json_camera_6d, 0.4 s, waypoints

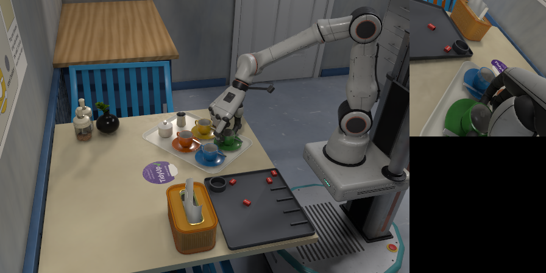R 90 3 1525, -3 82 57, -67 40 -62, 31, tips 23 31 160, 23 102 161, 9 64 89, -15 61 79, -31 59 72. Base. Camera 1655, 3 -82 -57
{"arm": {"position": [0.090, 0.003, 1.525], "rotation": [0.738, 0.404, -0.541, -0.674, 0.403, -0.619], "gripper": 0.031, "thumb": [0.023, 0.031, 0.160], "index": [0.023, 0.102, 0.161], "middle": [0.009, 0.064, 0.089], "ring": [-0.015, 0.061, 0.079], "little": [-0.031, 0.059, 0.072]}, "base": [0.000, 0.000, 0.000]}

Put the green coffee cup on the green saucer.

{"arm": {"position": [0.090, 0.003, 1.525], "rotation": [0.738, 0.404, -0.540, -0.674, 0.403, -0.619], "gripper": 0.037, "thumb": [0.020, 0.025, 0.170], "index": [0.021, 0.107, 0.172], "middle": [0.009, 0.063, 0.090], "ring": [-0.015, 0.061, 0.080], "little": [-0.031, 0.059, 0.073]}, "base": [0.000, 0.000, 0.000]}
